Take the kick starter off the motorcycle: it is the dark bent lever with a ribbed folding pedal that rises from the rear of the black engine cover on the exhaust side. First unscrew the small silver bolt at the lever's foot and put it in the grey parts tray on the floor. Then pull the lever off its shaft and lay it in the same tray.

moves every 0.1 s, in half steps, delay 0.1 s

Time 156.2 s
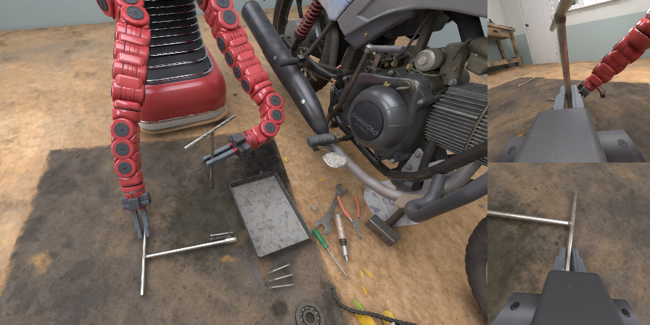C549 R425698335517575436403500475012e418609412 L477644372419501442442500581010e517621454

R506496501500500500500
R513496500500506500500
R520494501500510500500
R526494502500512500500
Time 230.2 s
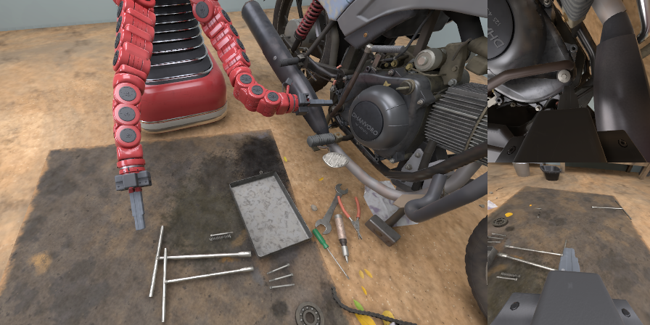C549 R439652321521553418403500475000e423591421 L590631439598508519484588544000e500612468

L518486447e479466413
L507498465
R499498502 L501498485
hold
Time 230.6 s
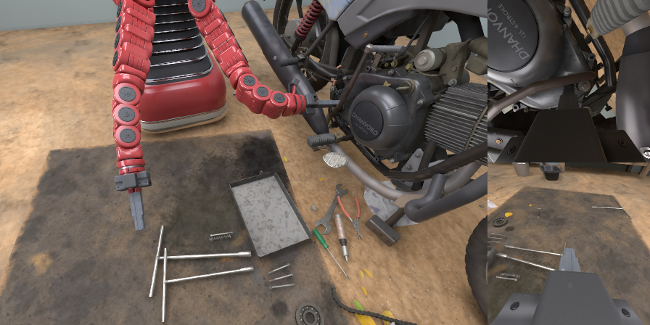C549 R439652320521553418403500475000e423591421 L593627430598508520484588544000e497606454

L500498500
hold
L498506504
L498520508
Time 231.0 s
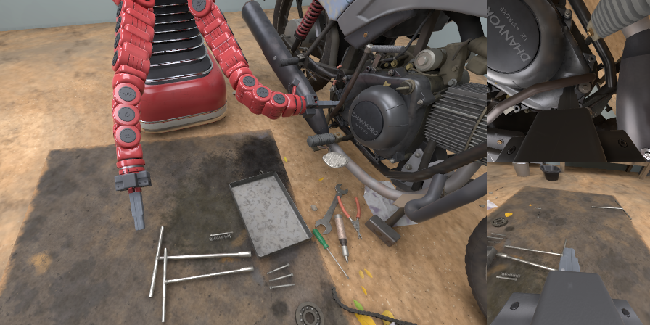C549 R439652321521553418403500475000e423592421 L593627430598508520484588544000e497606454

L496520516
L494506521
L491502527499500502500
L492512529
